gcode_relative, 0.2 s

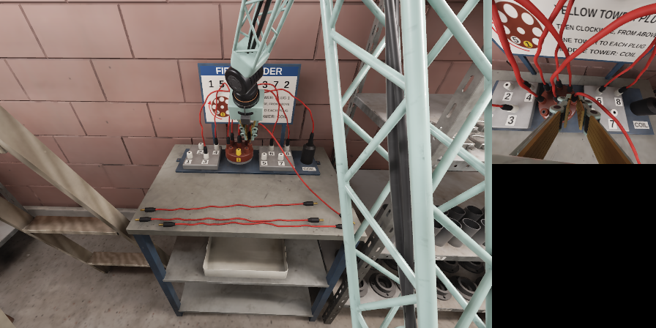R 858 7 162, 48 -16 -86, -32 -95 0, 15. Base. Head -12 37. Camera 65 192 612, 78 -17 -60, -21 -98 0

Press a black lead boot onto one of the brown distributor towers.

G91 G1 X0.0 Y-0.5 Z-2.0 A0.0 B0.0 C0.0 S0.0
